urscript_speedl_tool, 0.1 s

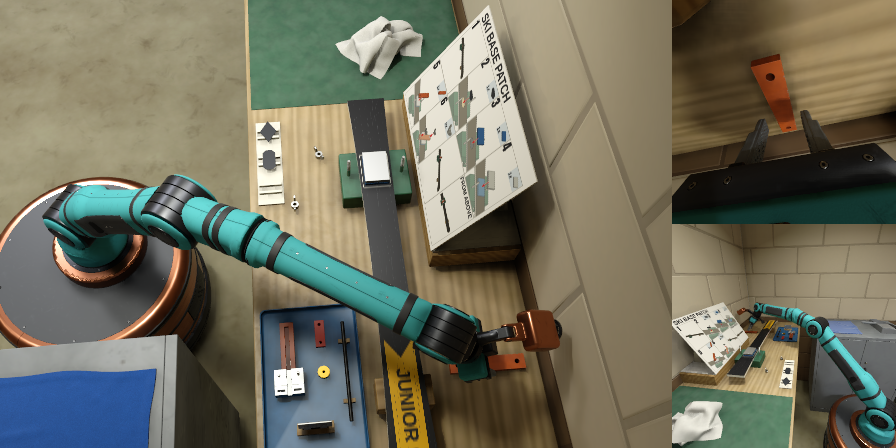R 291 1203 315, 50 87 4, -8 0 100, 46. Base. Camera 1247, 0 89 45, 100 0 0

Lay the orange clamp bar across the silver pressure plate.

speedl(in_tool([0.000, 0.000, 0.000, 0.00, 0.00, 0.00]), a=5)
rq_move(148)
set_base([0.000, 0.000, 0.00])
